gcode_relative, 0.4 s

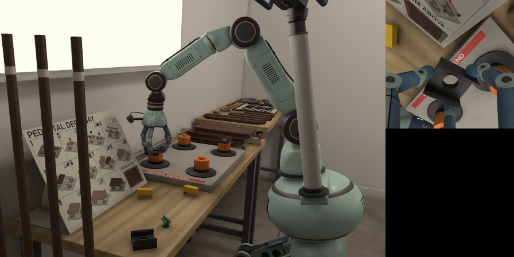R 452 153 127, 1 2 -100, 16 -99 -2, 54, tips 0 -34 146, 31 17 146, -31 18 146. Base. Camera -111 1304 499, 33 -92 -22, -94 -35 5

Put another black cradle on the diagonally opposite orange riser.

G91 G1 X30.6 Y-75.2 Z17.3 A0.0 B0.1 C-8.1 S39.5
M100 (index) -0.1 1.3 0.0
M100 (middle) 0.6 1.4 -0.2
